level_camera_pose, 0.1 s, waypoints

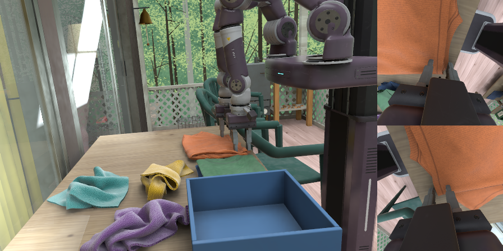R 131 353 1153, -4 100 -1, -100 -4 -4, 29. L 161 350 969, 1 100 0, 100 -1 7, 35. Base. Camera 373, -2 26 97, 100 8 0
R533588538496600499400496496029 L540587492501600500600499507035 B500500500

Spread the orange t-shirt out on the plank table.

R533589538496600499400496496025 L540588492501600499600499507032
